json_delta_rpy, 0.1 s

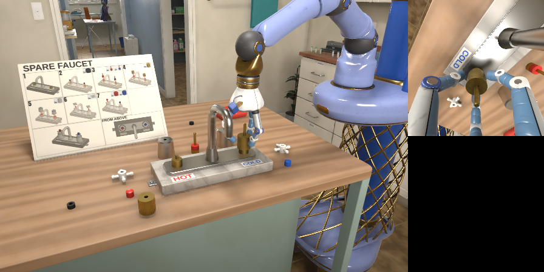R 643 190 926, 1 0 -100, 15 -99 0, 44, tips 0 -30 147, 26 15 146, -26 15 147. Base. Camera 1046 881 1290, -34 -84 -41, -93 38 -1

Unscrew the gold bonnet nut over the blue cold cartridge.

{"arm": {"position": {"x": -0.5, "y": 0.1, "z": -0.1}, "rotation": {"roll": 0.0, "pitch": 0.0, "yaw": 0.6}, "grip": 0.25, "thumb": {"thumb_x": 0.0, "thumb_y": 1.2, "thumb_z": 0.0}, "index": {"index_x": -1.0, "index_y": -0.5, "index_z": 0.0}, "middle": {"middle_x": 1.0, "middle_y": -1.0, "middle_z": 0.0}}}
